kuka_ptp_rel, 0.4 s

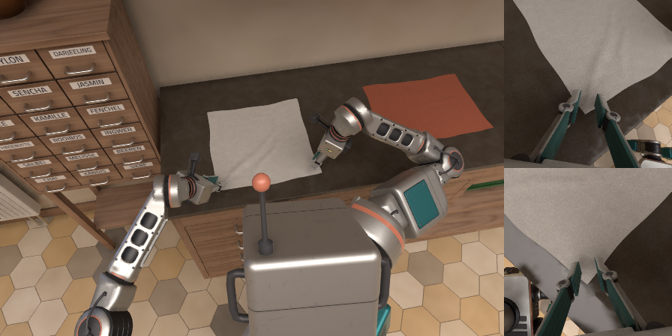R joints 135 113 -84 141 -124 130 153, 338 -492 36, 26 5 -96, 17 -99 0, 26. L joints 102 -2 -74 81 -114 76 -28, 559 -242 37, 3 -66 -75, -100 -4 0, 27. Torso joints 162. Camera 127 122 942, 34 -43 -83, -81 -58 -3

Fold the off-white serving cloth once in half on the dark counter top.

R: PTP_REL {A1 0.06, A2 0.54, A3 -1.42, A4 1.18, A5 -0.27, A6 -1.00, A7 2.62}
L: PTP_REL {A1 -0.65, A2 -0.98, A3 -0.37, A4 -1.48, A5 0.54, A6 -0.55, A7 -1.88}
